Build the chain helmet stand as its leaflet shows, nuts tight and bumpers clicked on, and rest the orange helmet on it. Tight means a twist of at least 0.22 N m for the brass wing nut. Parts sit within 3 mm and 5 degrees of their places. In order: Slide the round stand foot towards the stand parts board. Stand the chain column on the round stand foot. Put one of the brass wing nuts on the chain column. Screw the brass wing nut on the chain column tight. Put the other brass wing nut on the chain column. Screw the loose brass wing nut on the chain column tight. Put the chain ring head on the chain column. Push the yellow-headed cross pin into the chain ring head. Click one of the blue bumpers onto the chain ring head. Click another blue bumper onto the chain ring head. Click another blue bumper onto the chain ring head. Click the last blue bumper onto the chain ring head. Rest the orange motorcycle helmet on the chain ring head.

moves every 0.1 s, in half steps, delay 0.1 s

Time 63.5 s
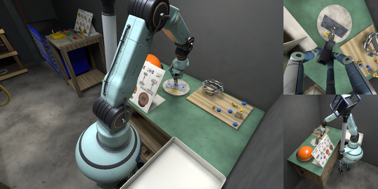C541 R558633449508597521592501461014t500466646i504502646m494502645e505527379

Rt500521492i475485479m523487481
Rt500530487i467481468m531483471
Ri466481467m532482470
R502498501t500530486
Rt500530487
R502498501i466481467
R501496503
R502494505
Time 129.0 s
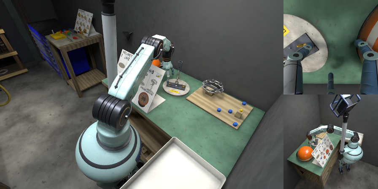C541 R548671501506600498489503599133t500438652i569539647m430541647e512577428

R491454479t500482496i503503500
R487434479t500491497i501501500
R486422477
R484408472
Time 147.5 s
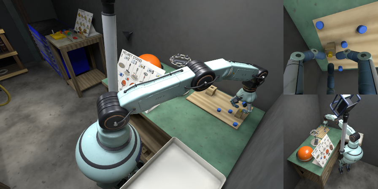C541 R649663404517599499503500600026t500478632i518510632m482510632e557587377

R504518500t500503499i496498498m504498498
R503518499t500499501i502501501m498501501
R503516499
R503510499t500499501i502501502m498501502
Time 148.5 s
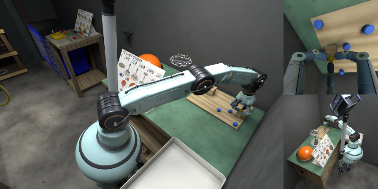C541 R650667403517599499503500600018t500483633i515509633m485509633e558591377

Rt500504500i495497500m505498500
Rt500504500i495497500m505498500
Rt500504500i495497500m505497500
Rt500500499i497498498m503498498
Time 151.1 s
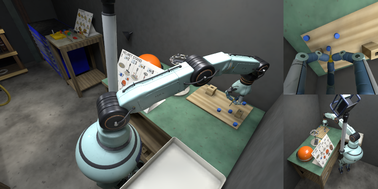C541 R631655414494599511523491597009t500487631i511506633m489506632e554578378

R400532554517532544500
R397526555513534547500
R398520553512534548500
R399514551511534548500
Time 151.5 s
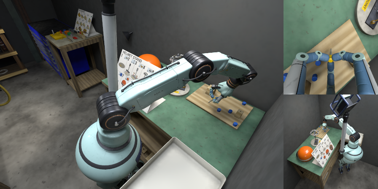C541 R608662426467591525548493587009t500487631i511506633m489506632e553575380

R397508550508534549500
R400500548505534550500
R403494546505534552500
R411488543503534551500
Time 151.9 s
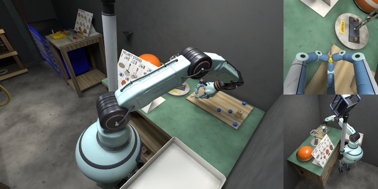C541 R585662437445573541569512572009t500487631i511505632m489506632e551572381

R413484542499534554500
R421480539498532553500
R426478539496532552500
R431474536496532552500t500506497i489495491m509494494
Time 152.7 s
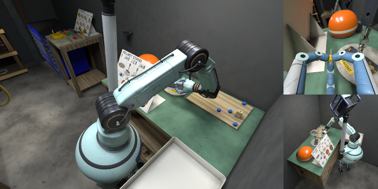C541 R552651453433527569562571532009t500487632i511506632m489506632e546566384

R461470525491528553500
R467472521491528553500
R473474519493528553500
R478474517493526553500
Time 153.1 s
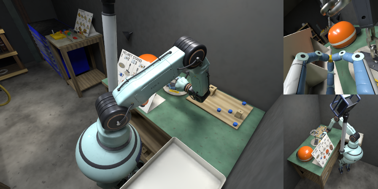C541 R544644459443507582533593515009t500487632i511506632m489506632e544563385

R483476515491526553500
R489478511491528553500
R494480508493528553500
R498484504495528554500
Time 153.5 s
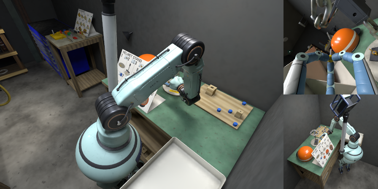C541 R541638462461494592496600505009t500487632i511506632m489506632e542560386

R504486502496528552500
R510488498496528552500
R513492495498530551500
R517496490498530551500
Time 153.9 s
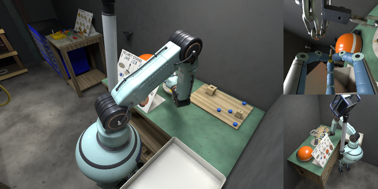C541 R544635462486486598457590506009t500487632i511506632m489506632e540558388

R522496488501530550500
R527496487502532546500
R529498488504532543500
R529500493504526536500
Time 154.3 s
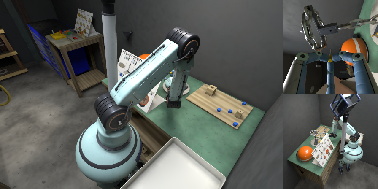C541 R550634460514486598430568520009t500487632i511506632m489506632e537556390

R529502499505522530500
R524500505504516521500
R519500512503512514500
R515500515501508507500
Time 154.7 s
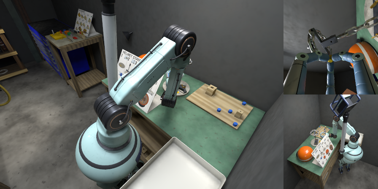C541 R556634460531488594421552532009t500487632i511506632m489506632e534555393

R511500515501504503500
R508500512
R504500506
R501500503
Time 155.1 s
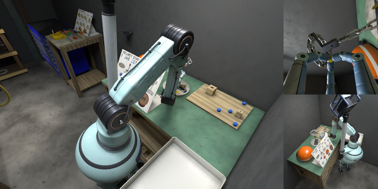C541 R558634463534488593421550535009t500487632i511506632m489506632e534555394

hold
Rm508494494
hold
hold
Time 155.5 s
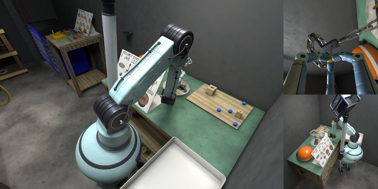C541 R558634463534488593421550535009t500487632i510506632m489506632e533555394

R501502503495502502500
R503506503492504503500
R501504503495504502500
hold
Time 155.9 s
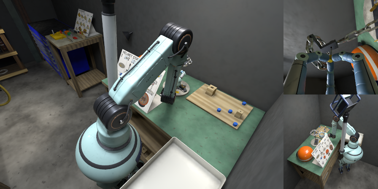C541 R559635463536492593421550535009t500487632i510506632m489506632e532554394

hold
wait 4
R501502503
hold
hold
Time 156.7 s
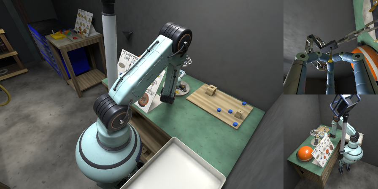C541 R559635464536492593421550535009t500487632i510506632m489506632e532554395

hold
R501500503
R503500508
R506500511
R505498513500502500500
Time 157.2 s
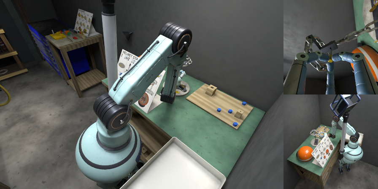C541 R559635465536492593421550535009t500487632i510506632m489506632e532554395

R507498514
R507500516
R508502518
R509500521
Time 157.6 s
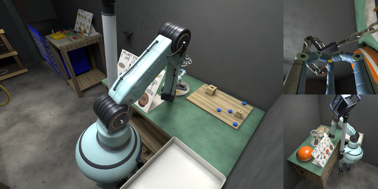C541 R561635468537492593421550536009t500487632i510506632m489506632e531555397

R511500522
R511500522
R511500522
R509500521
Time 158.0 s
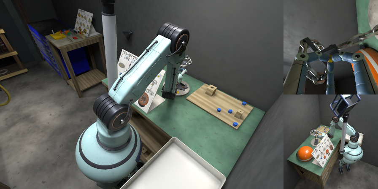C541 R563635473537492593421550536009t500487632i510506632m489506632e530555399

R508500518t500506496i489494491
R505500513
R505500509
hold
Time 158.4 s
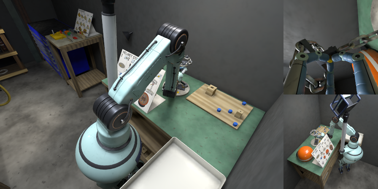C541 R564635476537492593421550536009t500487631i510506631m489505631e530556399

R503500508
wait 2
Rt500503499i495497497m505498498
Rt500501500i499500500m501500500
Rt500498500i502501500m498501500
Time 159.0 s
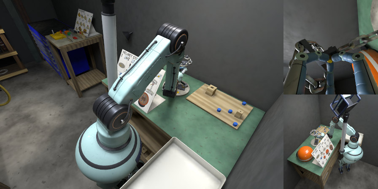C541 R564635476537492593421550536010t500486631i510505631m488506631e530556400

Rt500496500i504502500m496502500
Rt500489501i511506500m491505500
Rt500486502i514508502m489507501
Rt500486502i514509502m493505501
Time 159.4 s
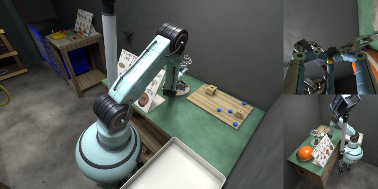C541 R564635477537492593421550536027t500477632i517509630m481510632e530556400

Rt500490502i512508503
Rt500499500
Rt500504499
Rt500506499i506504504
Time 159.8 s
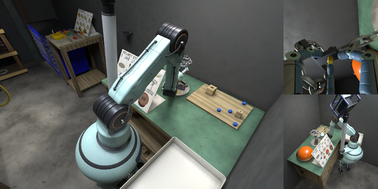C541 R564635476537492593421550536040t500470633i524514630m478513632e530556400

Ri505503504
Ri505503505
Ri504502505
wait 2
Ri504502504
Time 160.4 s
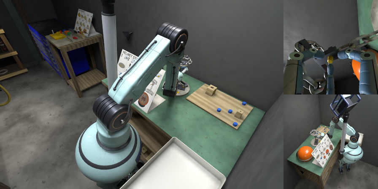C541 R564635476537493593421550535037t500474632i524514633m478513632e530556399

hold
R503500503i503502504
R500500500
R497502492
R492504482
R485506472500498500500i501500500
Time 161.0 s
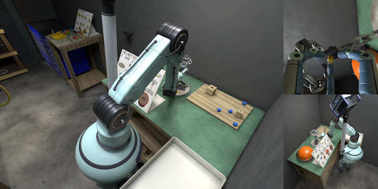C541 R564635475537493593421550536038t500474632i526515636m478513632e530555399

R479506467500494500500i497498497
R472506469500490500500
R462508476498482499500
R455508488497472497500
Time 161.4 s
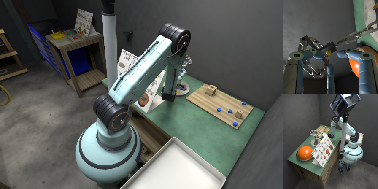C541 R558637468532493595419550531037t500474632i524514633m478513632e532555396

R451508497495462496500
R449508507492454494500
R450506512489448491500
R451508508486444488500
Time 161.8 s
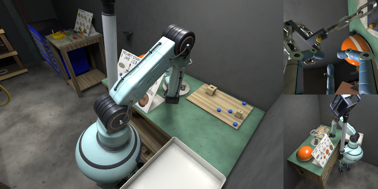C541 R546639468503498600416554504036t500474632i523513633m478513632e535555391

R459512500483444484500
R469516491481446479500
R482520482478450474500
R494526472477452471500
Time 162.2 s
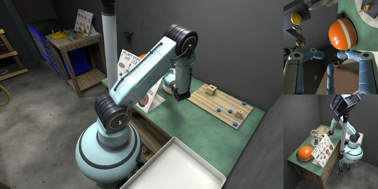C541 R537642467464512593431563465036t500474632i523513633m478513632e536553388

R507530462476454469500
R523534455476458464500
R538536451473460461500
R552536448473464461500
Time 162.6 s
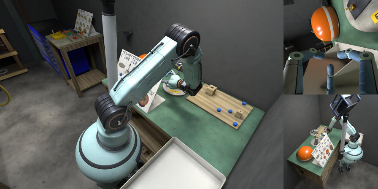C541 R539650458443539572465568436036t500474632i523513633m478513632e537552385

R566538445474466459500
R575536444476470458500
R583532446476474458500
R591528447477476456500
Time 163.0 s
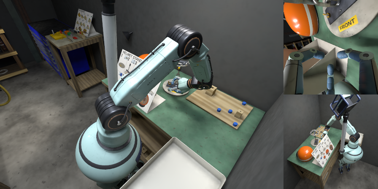C541 R555659445446568549503560420036t500474632i523513633m478513632e538553383

R595524448477476456500
R601520449478478459500
R604516452478482459500
R603512454480484459500
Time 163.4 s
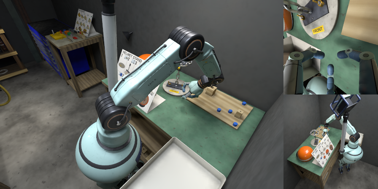C541 R577664433464589529533541415036t500474632i523513633m478513632e540555382

R605506455482484460500
R606502457482486460500
R605500461482486460500
R597502464483486463500
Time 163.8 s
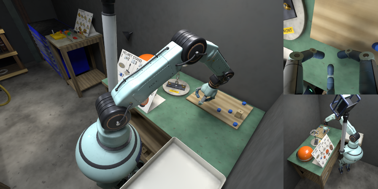C541 R601666423490598514551517416036t500474632i523513633m478513632e543558381

R587504469485490468500
R573510474487492473500
R556516480491494479500
R538520487493494484500
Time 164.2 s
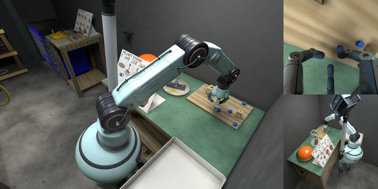C541 R620667416511599504559497420036t500474632i523513633m478513632e546562381

R520522493
R510518498498498495500
R503512499
R499508502
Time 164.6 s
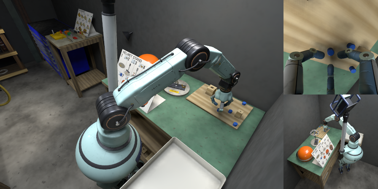C541 R624671415517599502561491421036t500474632i523513633m478513632e547565381

hold
hold
hold
R502508501i497499499m502499500
R504516502502502501500t500504498i493496496m506497497
